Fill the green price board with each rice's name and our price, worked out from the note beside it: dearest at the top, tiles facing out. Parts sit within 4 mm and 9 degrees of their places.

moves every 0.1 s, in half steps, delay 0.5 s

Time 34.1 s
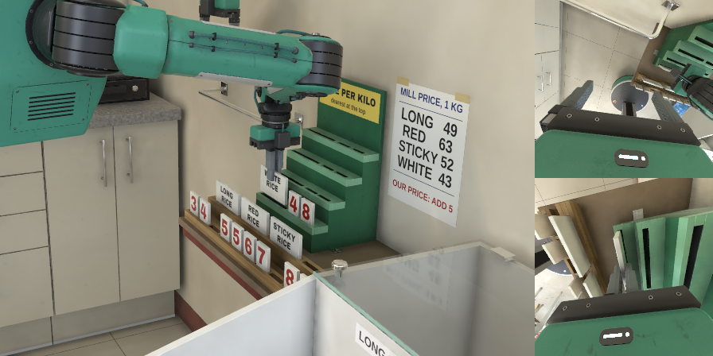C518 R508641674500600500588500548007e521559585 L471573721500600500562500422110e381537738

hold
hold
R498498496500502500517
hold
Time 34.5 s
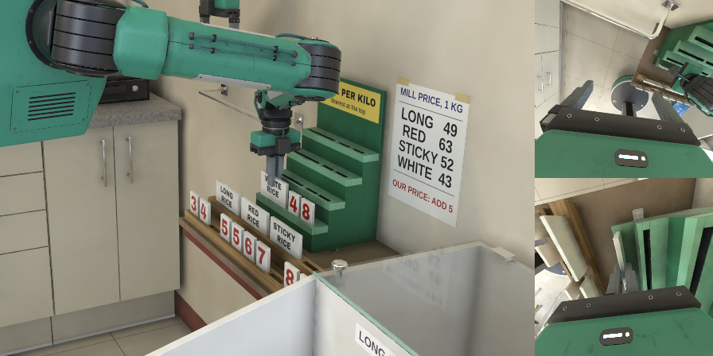C518 R508645674501600500588500548007e520561586 L471573721500600500562500422110e381537738

hold
hold
R498492499
R498470499
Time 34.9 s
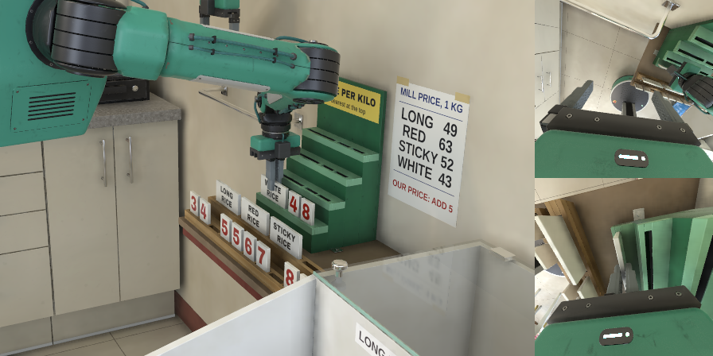C518 R508647674500600500588500548007e520562586 L471573721500600500562500422110e381537738

R495448497
R470448487
R444460476
R426480473
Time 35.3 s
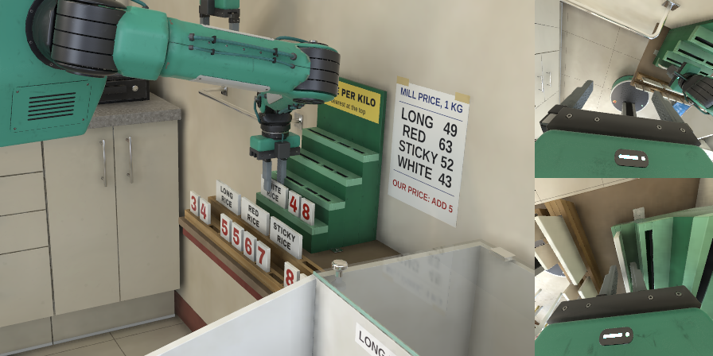C518 R508647673500600500588500547024e520562586 L471573721500600500562500422110e381537738

R421498474e499496504
R421512477
R423518478
R423526478
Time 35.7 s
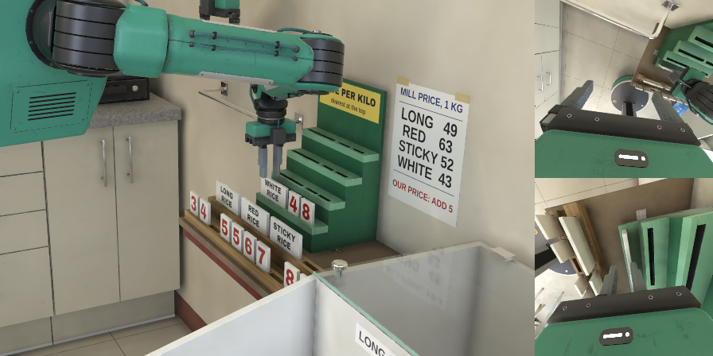C518 R503637672500600500588500547024e521557584 L471573721500600500562500422110e381537738

R426530477
R432534482502500501500
R446534487
R465526490
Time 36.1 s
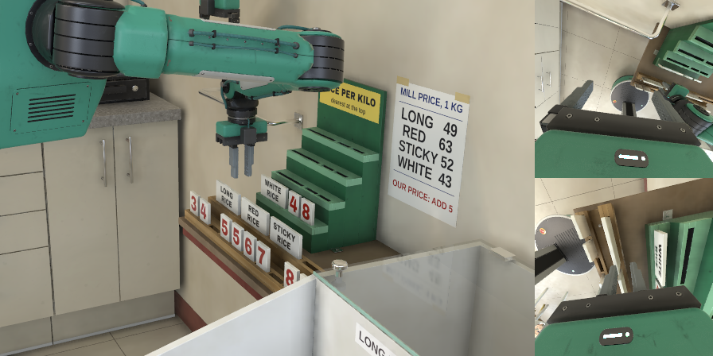C518 R486638667501600500588499547024e521556585 L471573721500600500562500422110e381537738

R482516495
hold
hold
hold
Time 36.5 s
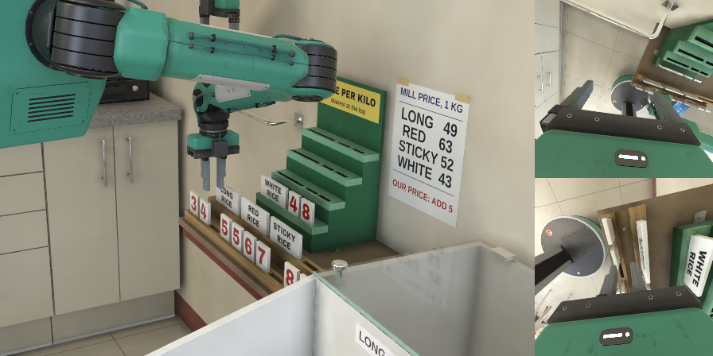C518 R471645663501600500588499547024e519561588 L471573721500600500562500422110e381537738

hold
hold
hold
hold
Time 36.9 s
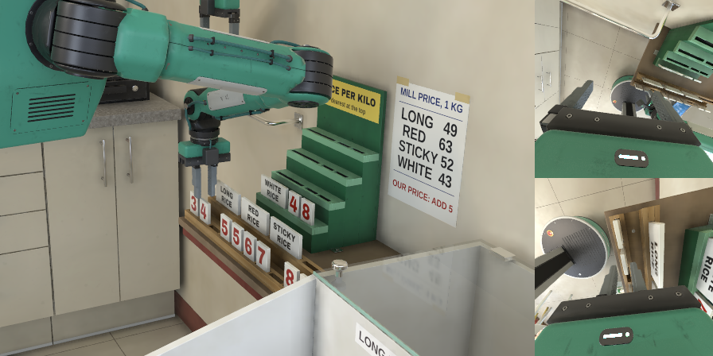C518 R467648663500600500588500547024e517564590 L471573721500600500562500422110e381537738

R500514497
R500528497
R497532498
R498528499
R500518497
R500508497
hold
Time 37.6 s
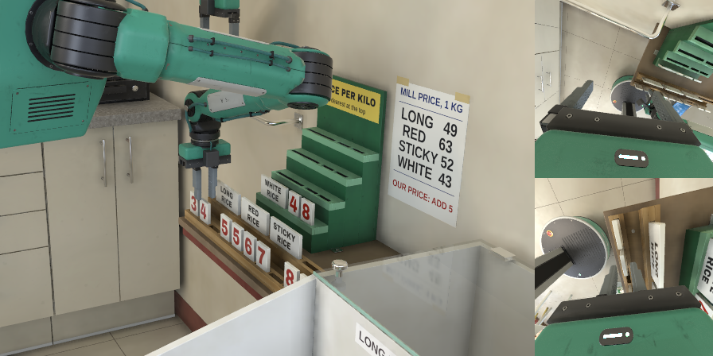C518 R467651663500600500588500547024e517565590 L471573721500600500562500422110e381537738

hold
R500498497500500500482
hold
hold
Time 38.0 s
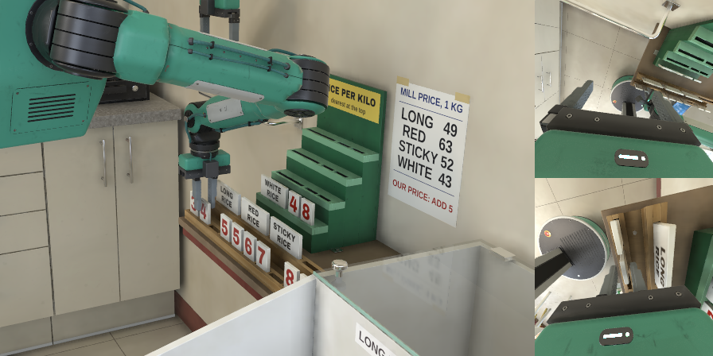C518 R467656663500600500588500547024e516569590 L471573721500600500562500422110e381537738

hold
hold
hold
R498484499
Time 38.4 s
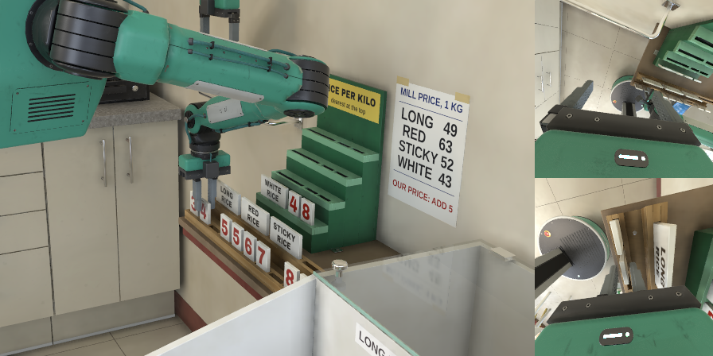C518 R467656663500600500588500547012e516569590 L471573721500600500562500422110e381537738

R498464499
R500442497
R505426496e513456495
R523422492e520450482
R543428484e524452468
R563444476
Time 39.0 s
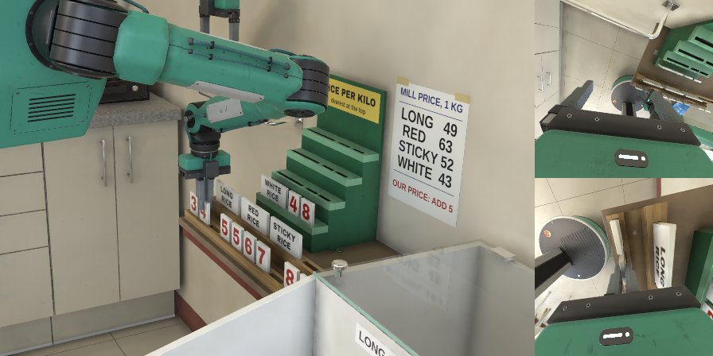C518 R467655663500600500588500547007e516568590 L471573721500600500562500422110e381537738

R576456475
R583468472
R585474472
R584478471
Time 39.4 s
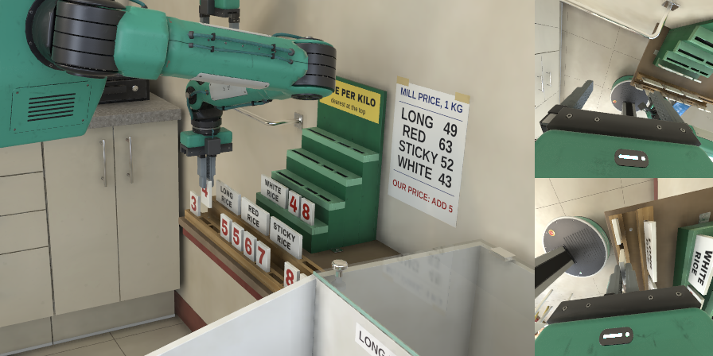C518 R469640662500600500588500547007e519559588 L471573721500600500562500422110e381537738

R584482473
R587484473
R587488473
R587492473
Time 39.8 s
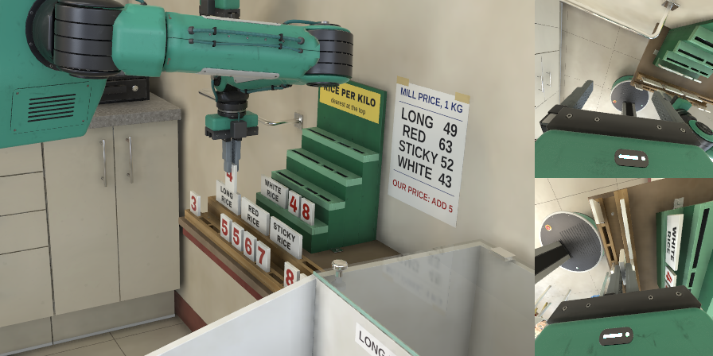C518 R485630657500600501588500548007e525552576 L471573721500600500562500422110e381537738

R584494473
R579496477
R571500481
R554502486
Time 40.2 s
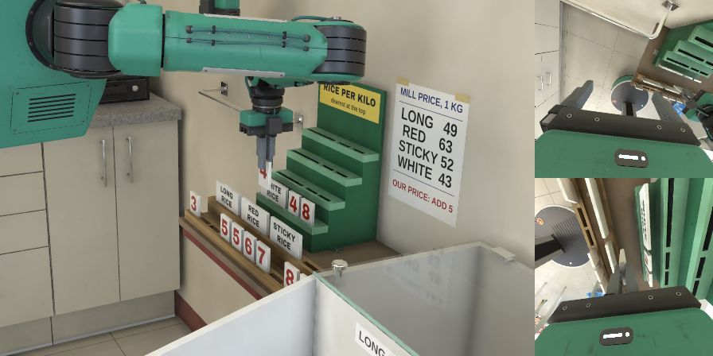C518 R505626651500600500588500548007e529549564 L471573721500600500562500422110e381537738

R535504492e500498500
R518504498
R507500500
R500500500
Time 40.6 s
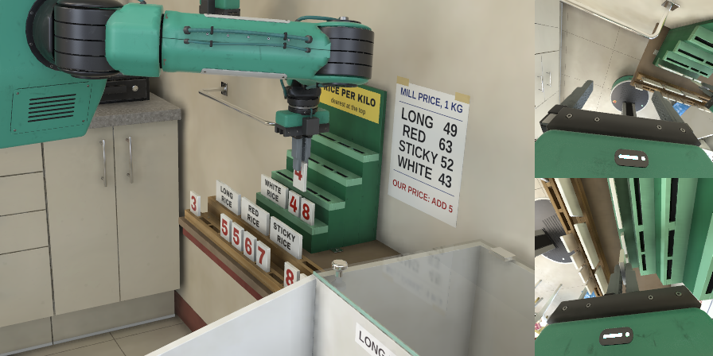C518 R524625646500600501588500548007e530548555 L471573721500600500562500422110e381537738

hold
hold
hold
hold
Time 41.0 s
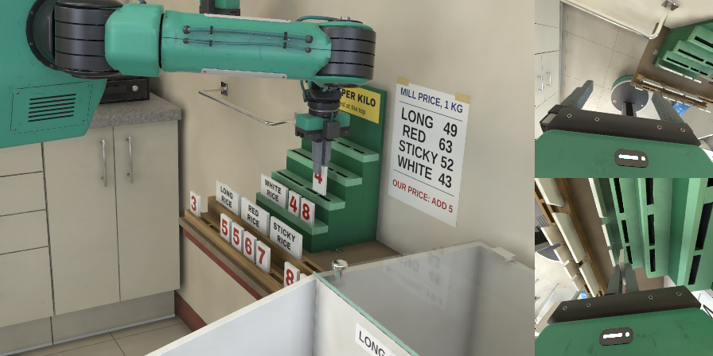C518 R533626644500600501588500548007e530548553 L471573721500600500562500422110e381537738

hold
R497498500
hold
hold
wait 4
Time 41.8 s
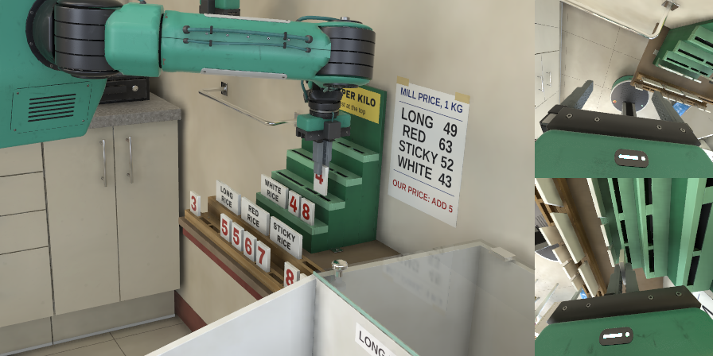C518 R533626645500600501588500548007e530548554 L471573721500600500562500422110e381537738

R508504503
R515508506
R510510502
R504510501
R500512500
R498516499
R497520498
